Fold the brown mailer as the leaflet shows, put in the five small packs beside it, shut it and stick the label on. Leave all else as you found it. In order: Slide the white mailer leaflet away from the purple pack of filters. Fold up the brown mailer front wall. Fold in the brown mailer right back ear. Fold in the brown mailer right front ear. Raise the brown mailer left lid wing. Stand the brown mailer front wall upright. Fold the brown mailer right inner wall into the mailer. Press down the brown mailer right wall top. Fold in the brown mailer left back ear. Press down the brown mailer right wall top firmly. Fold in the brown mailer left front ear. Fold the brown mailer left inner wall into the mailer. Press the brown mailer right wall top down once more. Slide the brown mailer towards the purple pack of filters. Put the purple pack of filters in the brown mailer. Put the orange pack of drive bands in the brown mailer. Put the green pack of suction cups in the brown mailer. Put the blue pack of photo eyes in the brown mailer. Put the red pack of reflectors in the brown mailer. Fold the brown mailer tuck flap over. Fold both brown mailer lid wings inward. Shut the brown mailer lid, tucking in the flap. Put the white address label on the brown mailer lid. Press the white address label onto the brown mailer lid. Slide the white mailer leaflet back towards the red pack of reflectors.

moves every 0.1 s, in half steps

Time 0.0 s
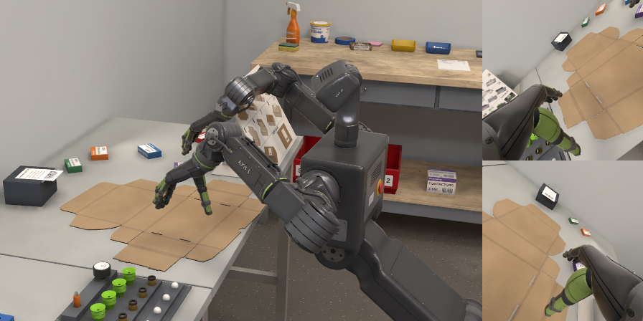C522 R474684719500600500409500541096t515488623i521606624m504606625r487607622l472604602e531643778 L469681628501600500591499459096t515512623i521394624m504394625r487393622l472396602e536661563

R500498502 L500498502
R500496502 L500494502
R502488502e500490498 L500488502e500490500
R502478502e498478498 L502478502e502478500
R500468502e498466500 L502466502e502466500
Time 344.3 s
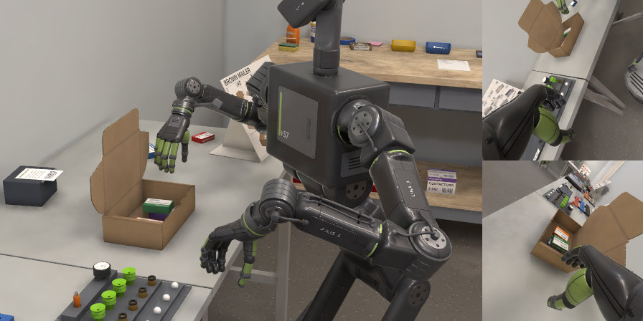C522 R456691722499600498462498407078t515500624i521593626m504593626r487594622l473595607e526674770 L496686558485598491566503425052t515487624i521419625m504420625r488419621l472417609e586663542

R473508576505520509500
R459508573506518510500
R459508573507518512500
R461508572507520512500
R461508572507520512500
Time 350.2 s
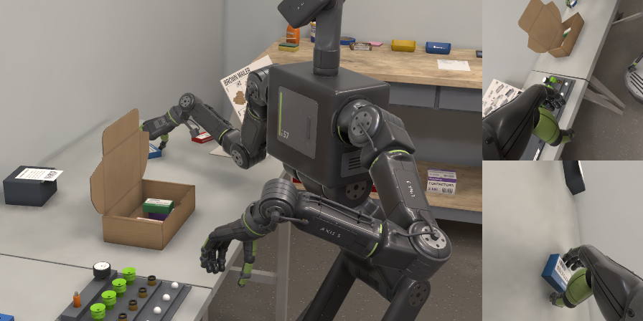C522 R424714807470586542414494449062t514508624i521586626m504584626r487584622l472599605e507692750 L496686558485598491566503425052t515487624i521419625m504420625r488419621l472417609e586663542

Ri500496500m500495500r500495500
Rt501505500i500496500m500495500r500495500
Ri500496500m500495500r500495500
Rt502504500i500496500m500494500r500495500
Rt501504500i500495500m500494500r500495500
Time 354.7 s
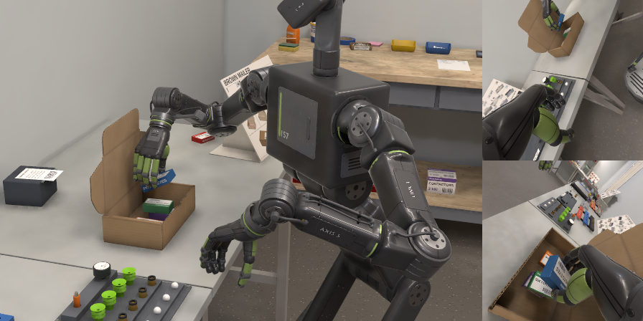C522 R444688679496600500474499404045t514515624i521574625m504575625r488571621l473590609e486672763 L496686558485598490566503425052t515487624i521419625m504420625r488419621l472417609e586663542

R469498412500500507500e427510439
R473502419501502509500e441522432
R482514446500502516500
R493528476502502522500
R499534491502500527500
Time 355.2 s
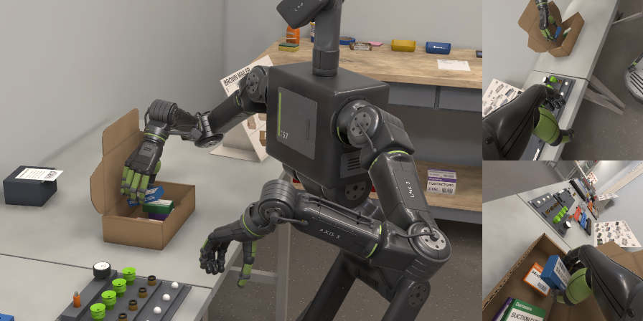C522 R439693664482598503473498404045t514515624i521574625m504575625r488571621l473590609e475676751 L496686557485598491566503425052t515487624i521419625m504420625r488419621l472417609e586663542

R499538494505500527500
R499538494505502527500i499488497r500499500
R499534494505502525500
R501520495502500515500
hold
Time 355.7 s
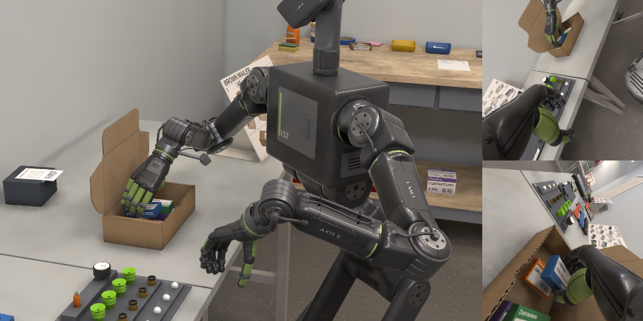C522 R438701663463593506473495404045t514515624i520574625m504575625r487571621l473590609e482681751 L496686557485598491566503425052t515487624i521419625m504420625r488419621l472417609e586663542

hold
hold
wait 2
R500498504
hold
R502498503
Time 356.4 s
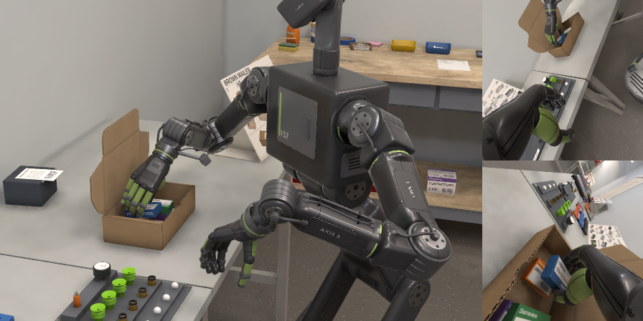C522 R438701663463593505474495404045t514515624i520574625m504575625r487571621l473590609e482681752 L496686557485598491566503425052t515487624i521419625m504420625r488419621l472417609e586663542

hold
hold
R504518500504502514500
R507536500507502528500
R510536501505500525500
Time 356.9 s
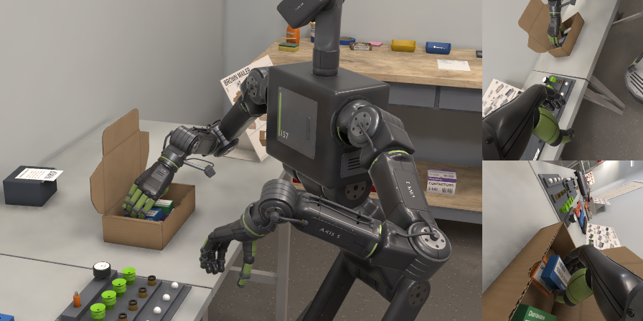C522 R438706663452588509473495404045t514515624i520574625m504575625r487571621l472590609e486683752 L496686557485598491566503425052t515487624i521419625m504420625r488419621l472417609e586663542

R507524500501500513500
R503512501500500504500
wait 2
Rt500511498i500494499m500496499
Rt501500500i500500501m500499500r500499500
Rt500498500i500502500m500502500r500502500l500502499
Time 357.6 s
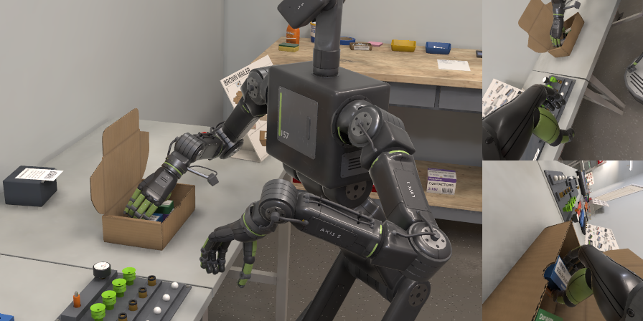C522 R438708663449586509473494404047t513513624i520575626m504576625r487571622l473590609e489685752 L496686557485598491566503425052t515487624i521419625m504420625r488419621l472417609e586663542

Rt500496500i500504500m500504500r500505500l500504499
Rt500491500i500512500m500512500r500516500l500508497
Rt501479500i500523500m500521500r500520501l500513494
Ri500521500m500523500r500523501l499511494
Rt501487499r500518499
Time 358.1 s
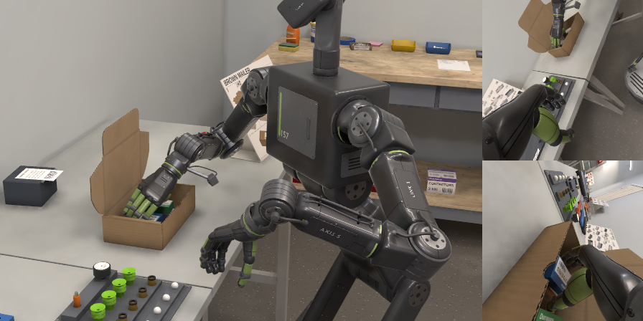C522 R438708663449586509473494404092t514492624i521599626m504600626r487596623l473600604e489685752 L496686557485598491566503425052t515487624i521419625m504420625r488419621l472417609e586663542

Rt501496499i500506499r500511499
Rr500505499
Rl500502499
hold
hold
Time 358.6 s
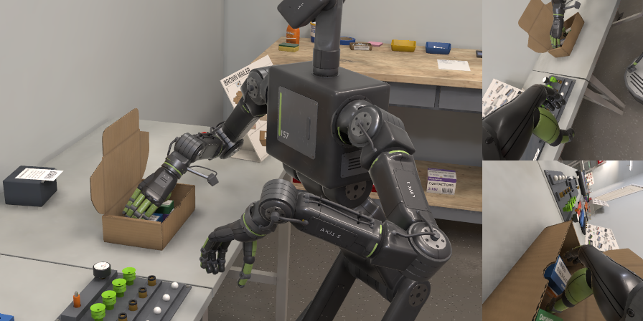C522 R438708663449586509474494404096t515491624i521603625m504603625r487604622l472602603e489685752 L496686557485598491566503425052t515487624i521419625m504420625r488419621l472417609e586663542

hold
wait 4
R498484501499500494500
R497458502495500484500
R498444504495498475500
R501450506494498474500
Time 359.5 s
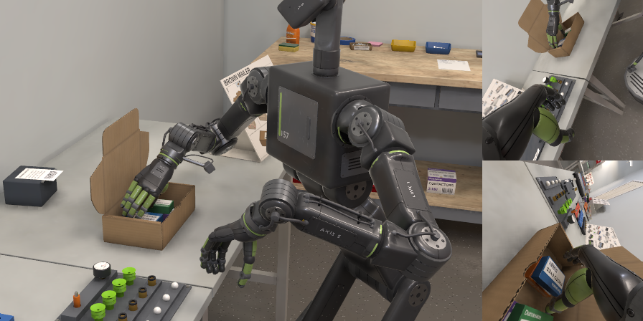C522 R438702663459591507474495404096t515490624i521603625m504603625r487604622l472603603e483681752 L496686557485598491566503425052t515487624i521419625m504420625r488419621l472417609e586663542

R503460505494500474500
R504464507495500475500
R504462507496498474500
R502462508495498473500
R508472525496500477500e495484512
